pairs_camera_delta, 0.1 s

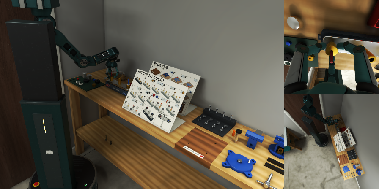R -259 -153 1805, -5 89 45, 43 43 -80, 35, tips 0 -26 151, 22 12 151, -23 13 152. Base. Camera 791, 5 -89 -45

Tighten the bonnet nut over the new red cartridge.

position x=+1 y=+0 z=+1 rotation rx=+1.4 ry=-24.5 rz=-12.6 grip=-1 thumb thumb_x=+0 thumb_y=+0 thumb_z=+0 index index_x=+0 index_y=+0 index_z=+1 middle middle_x=+1 middle_y=-1 middle_z=+0 | base forward=+0 left=+0 turn_left=+0.0
